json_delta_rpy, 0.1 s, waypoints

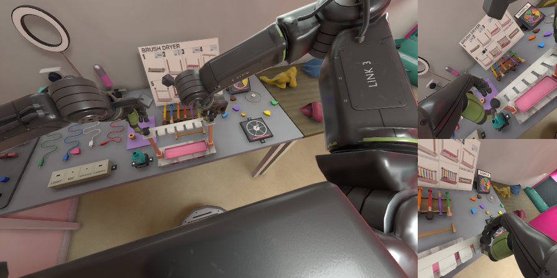R 442 -122 223, 0 1 -100, 64 -77 0, 17, tips 15 31 124, 24 62 124, 6 64 124, -10 43 56, -22 42 51. L 440 119 255, 0 0 -100, -99 15 0, 36, tips 15 -21 125, 24 -72 126, 7 -73 125, -10 -40 66, -21 -39 60. Base. Head -16 56. Camera 92 -18 621, 53 -15 -83, -27 -96 0

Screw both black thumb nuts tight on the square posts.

{"right": {"position": {"x": -0.2, "y": -0.1, "z": -0.5}, "rotation": {"roll": -0.4, "pitch": 0.0, "yaw": 0.5}, "grip": 0.02, "thumb": {"thumb_x": 0.9, "thumb_y": 15.1, "thumb_z": -5.0}, "index": {"index_x": -1.5, "index_y": -6.7, "index_z": -2.1}, "middle": {"middle_x": 0.0, "middle_y": -9.0, "middle_z": -3.8}, "ring": {"ring_x": 0.4, "ring_y": -1.2, "ring_z": 0.3}, "little": {"little_x": 0.4, "little_y": 0.0, "little_z": -0.1}}, "left": {"position": {"x": 0.0, "y": 0.0, "z": -9.8}, "rotation": {"roll": 0.0, "pitch": 0.3, "yaw": -0.4}, "thumb": {"thumb_x": 0.1, "thumb_y": 0.3, "thumb_z": 0.0}, "index": {"index_x": 0.0, "index_y": 0.1, "index_z": 0.0}, "middle": {"middle_x": 0.0, "middle_y": 0.2, "middle_z": 0.9}, "ring": {"ring_x": 0.0, "ring_y": 0.0, "ring_z": 0.1}, "little": {"little_x": 0.2, "little_y": 0.0, "little_z": 0.1}}, "base": {"forward": 0.0, "left": 0.2, "turn_left": 0.0}, "head": {"pan": 0.3, "tilt": 0.0}}
